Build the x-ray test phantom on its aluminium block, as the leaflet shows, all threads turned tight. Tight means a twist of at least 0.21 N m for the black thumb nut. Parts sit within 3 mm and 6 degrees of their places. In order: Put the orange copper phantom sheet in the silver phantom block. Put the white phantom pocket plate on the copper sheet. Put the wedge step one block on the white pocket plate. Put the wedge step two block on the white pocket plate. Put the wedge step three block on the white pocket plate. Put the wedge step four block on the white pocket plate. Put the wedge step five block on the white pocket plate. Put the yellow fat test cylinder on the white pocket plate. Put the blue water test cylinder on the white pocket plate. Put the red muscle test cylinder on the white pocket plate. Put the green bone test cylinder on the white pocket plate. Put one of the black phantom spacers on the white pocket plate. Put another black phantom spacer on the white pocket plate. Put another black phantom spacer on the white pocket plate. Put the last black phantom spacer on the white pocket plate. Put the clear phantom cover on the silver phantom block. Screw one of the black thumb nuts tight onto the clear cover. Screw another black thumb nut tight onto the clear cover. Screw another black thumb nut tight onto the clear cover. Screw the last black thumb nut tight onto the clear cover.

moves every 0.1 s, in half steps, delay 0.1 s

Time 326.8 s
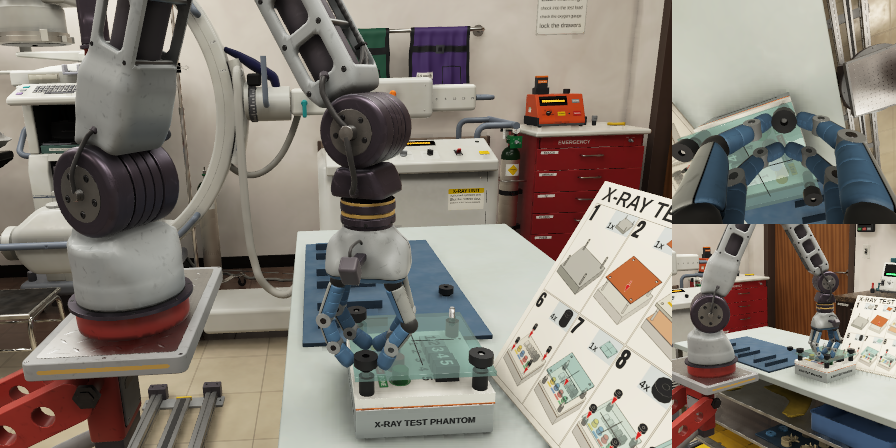C515 R505574391500600499404500528024t518480647i518521647m482508643r482493643e457434419

Rt500497500i500503500m500504500r500496500
Rt500493500i500508500m500512502r500487502
Ri500507499m500514503r500485503
Ri500503500m500513503r500487503
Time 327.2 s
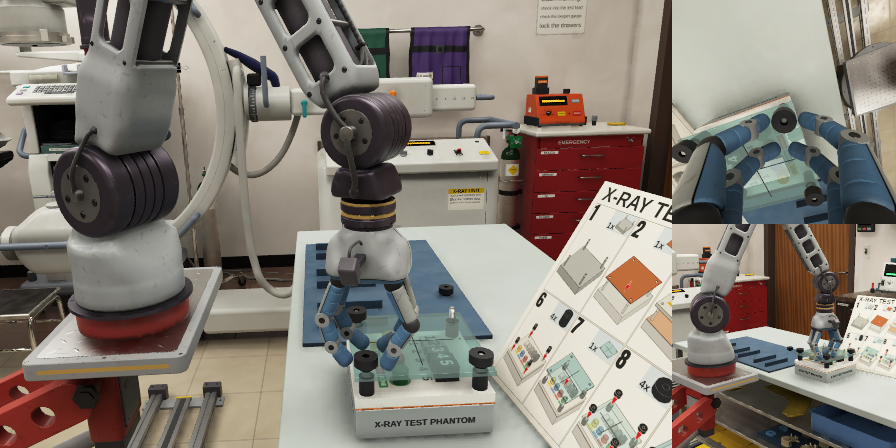C515 R505574391500600499404500528034t518475647i518526647m482515644r482485644e457434419

R496500499500470500500r500492502
R487500500500422500500t501500500i500499500m500505501
R481500499500386500500
R481500496500374500500r500498500
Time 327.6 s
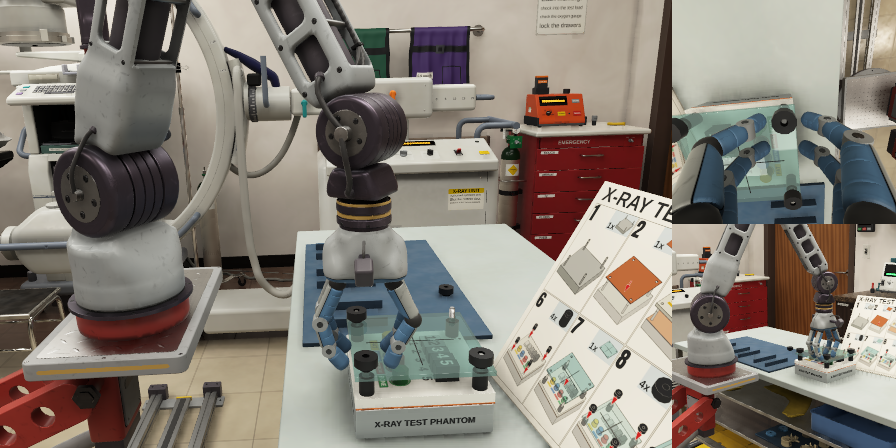C515 R504574391500600499400500494038t518473647i518527647m482525646r482475647e456434419

R483500493500374500500
R486500489500376500500
R488500486500378500500
R490500483500380500500
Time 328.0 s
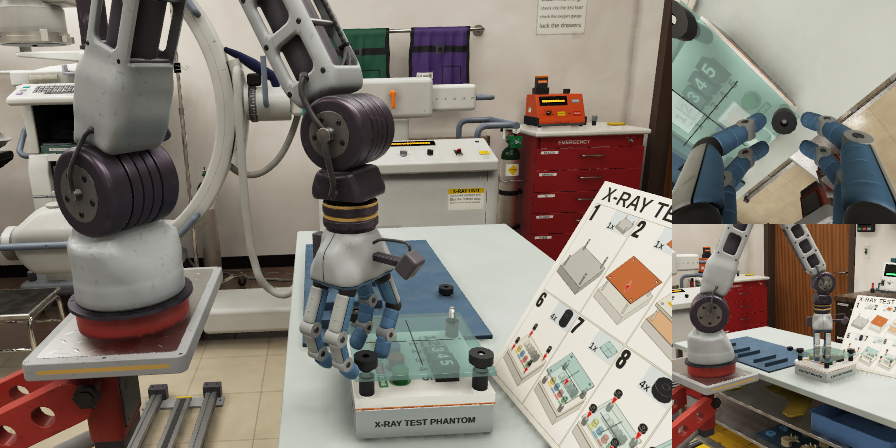C515 R500574390500600500441500419037t519473647i518527647m482526646r482473647e454433419

R496500482500378500500
R500500480498376499500
R504500481498374499500
R507500483500374500500
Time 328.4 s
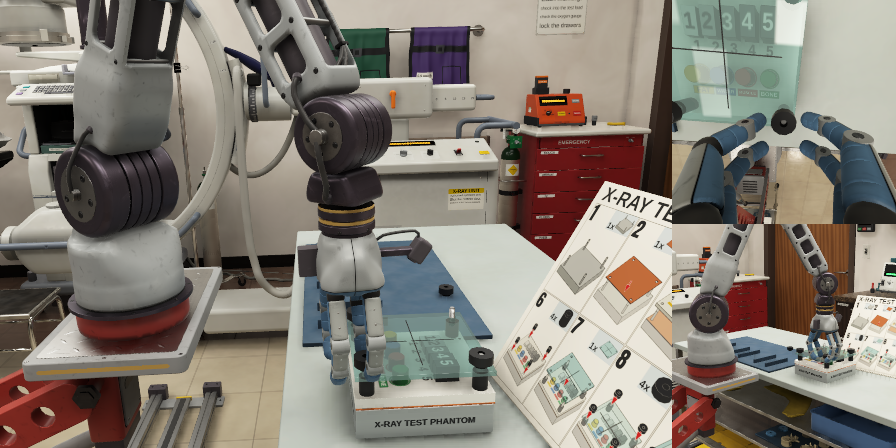C515 R500574386501600500524500403037t519473647i518527647m482526646r482473647e454434417

R511500486500374500500
R514500488500372500500
R517500490498372499500
R519500494498374499500
